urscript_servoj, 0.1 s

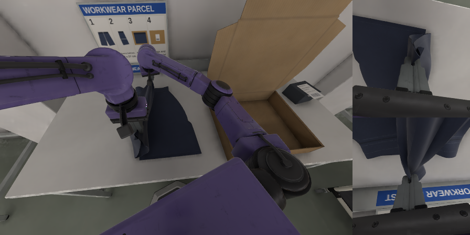R joints 82 20 111 60 -98 -97 77, 732 -161 103, 49 -10 -86, 18 98 -1, 4. L joints 161 8 52 110 1 -77 61, 351 -5 199, -1 -1 -100, 34 94 -1, 4. Torso joints 636. Base. Head -26 54. Camera 116 -32 542, 52 -25 -81, -44 -90 0
servoj([1.4362, 0.3475, 1.9291, 1.0504, -1.7126, -1.7004, 1.3407]) # right
rq_move(245) # right
servoj([2.8137, 0.1356, 0.9117, 1.9197, 0.0181, -1.3505, 1.0561]) # left
rq_move(245) # left
set_torso([0.636])
set_base([0.000, 0.000, 0.0000])
set_head([-0.4506, 0.9485])

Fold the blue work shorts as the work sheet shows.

servoj([1.4529, 0.2381, 1.9275, 0.9459, -1.7310, -1.6679, 1.2873]) # right
rq_move(239) # right
servoj([2.8438, 0.1787, 0.8781, 1.9699, 0.0119, -1.3408, 1.0780]) # left
rq_move(255) # left
set_base([0.000, 0.000, -0.0276])
